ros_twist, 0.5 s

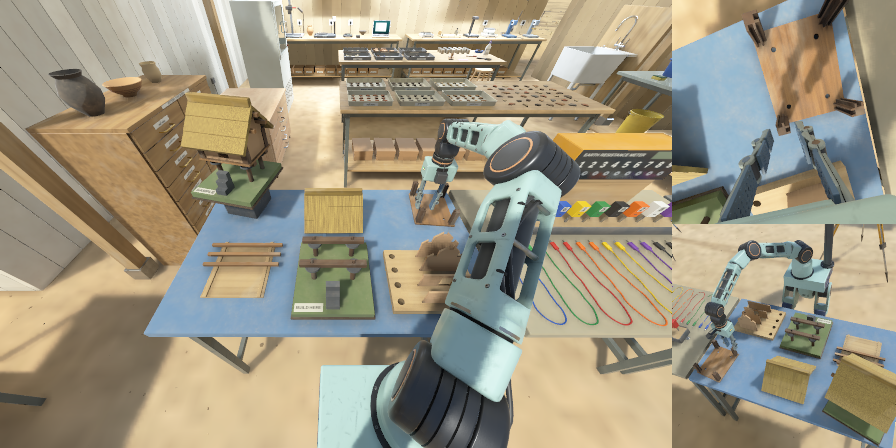R 645 -207 82, 0 0 -100, -9 -100 0, 41. Base. Head 0 47. Camera -1 135 652, 69 0 -73, 0 -100 0

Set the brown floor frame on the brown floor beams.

twist: {linear: {x: 0.004, y: 0.000, z: -0.083}, angular: {x: 0.00, y: -0.02, z: 0.00}}
gripper: {position: 0.041}
cmd_vel: {linear: {x: 0.000, y: 0.000}, angular: {z: 0.000}}
head: {pan: 0.00, tilt: 0.00}
